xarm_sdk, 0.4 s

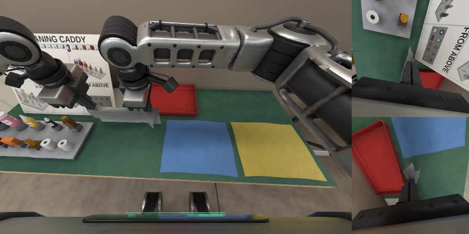R 380 90 126, 21 0 -98, -98 5 -21, 2. L 391 283 125, 21 -1 -98, 98 -6 21, 2. Base. Head 0 52. Camera 115 0 413, 62 0 -79, 0 -100 0
right.set_servo_cartesian([380.0, 90.4, 125.8, -168.0, 0.3, -92.9])
right.set_gripper_position(16)
left.set_servo_cartesian([390.5, 282.9, 124.9, 168.0, 0.1, 86.7])
left.set_gripper_position(15)
base.move(0.0, 0.0, 0.0)
head.move(0.0, 51.9)

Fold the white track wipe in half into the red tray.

right.set_servo_cartesian([393.3, 88.2, 109.6, -162.4, 0.1, -92.7])
right.set_gripper_position(0)
left.set_servo_cartesian([402.6, 283.8, 109.0, 162.2, 0.0, 87.0])
left.set_gripper_position(0)
base.move(0.2, 0.0, 0.0)
